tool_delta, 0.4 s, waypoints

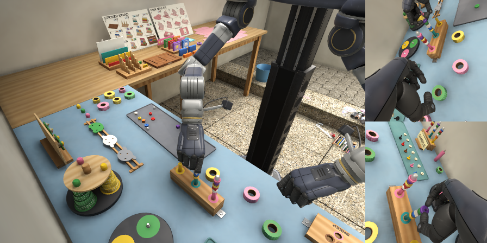R 42 510 428, -1 100 -3, -1 -3 -100, 6, tips 18 31 107, 18 60 109, 6 45 67, -9 41 59, -21 41 54. L 297 502 320, -2 100 0, 99 2 -11, 9, tips 17 -30 107, 18 -64 108, 6 -44 74, -10 -40 66, -21 -39 59. Base. Camera 1444, 0 62 79, 100 0 0

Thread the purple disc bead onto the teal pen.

R500500500500500500498t500501500i500499499m500500500r500500501l500500501 L500500500500500500499t500500500i500500500m500500500r500500500l501500500 B500500500
